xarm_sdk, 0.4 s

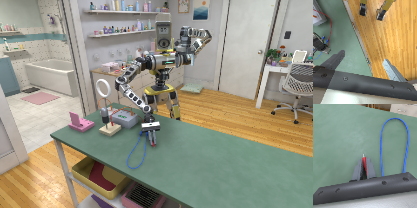R 633 -381 819, 71 -16 -69, -22 -98 0, 11. L 403 -33 1197, 0 0 -100, 0 100 0, 110. Base. Camera 1459 -731 1485, -83 38 -42, 42 91 -2
right.set_servo_cartesian([633.0, -381.2, 819.2, 179.6, -46.4, -12.2])
right.set_gripper_position(82)
left.set_servo_cartesian([402.7, -32.5, 1197.3, 180.0, 0.0, -180.0])
left.set_gripper_position(850)
base.move(0.0, 0.0, 0.0)

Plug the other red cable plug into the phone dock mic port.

right.set_servo_cartesian([610.2, -370.2, 886.9, 180.0, -43.0, -23.8])
right.set_gripper_position(0)
left.set_servo_cartesian([402.5, -32.4, 1197.5, 180.0, 0.0, -180.0])
